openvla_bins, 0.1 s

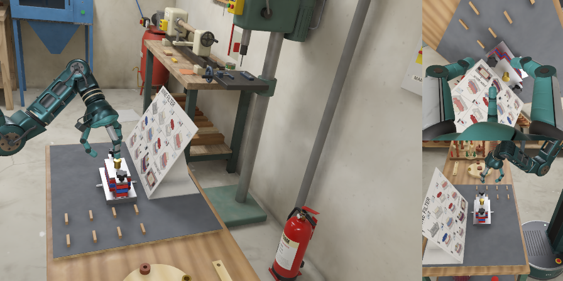R -310 29 1071, 10 89 45, -66 -28 70, 75, tips 0 -46 152, 40 23 152, -40 23 152. Base. Camera 757, 14 -89 -44

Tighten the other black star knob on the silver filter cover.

122 124 121 128 127 118 132 128 128 128 128 128 128 128 128 128 128 128 128
